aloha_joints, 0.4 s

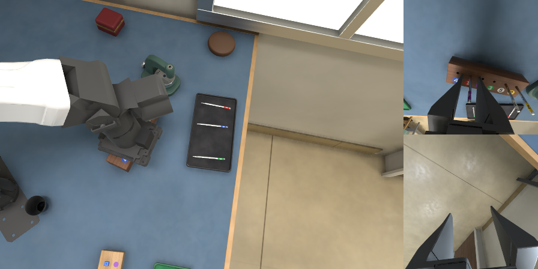R joints -1 24 76 79 89 5, 399 -295 879, 2 2 -100, 11 99 2, 75. L joints 19 3 118 53 85 -40, 318 224 804, 7 -12 -99, 86 51 0, 30. Camera 310 12 1372, 26 20 -94, 77 -63 8
[0.331, 0.059, 2.057, 0.921, 1.476, -0.703, 0.39, -0.010, 0.421, 1.320, 1.385, 1.548, 0.096, 1.00]

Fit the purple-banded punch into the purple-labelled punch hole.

[0.333, 0.059, 2.057, 0.921, 1.476, -0.703, 0.00, -0.010, 0.421, 1.320, 1.385, 1.548, 0.096, 1.00]
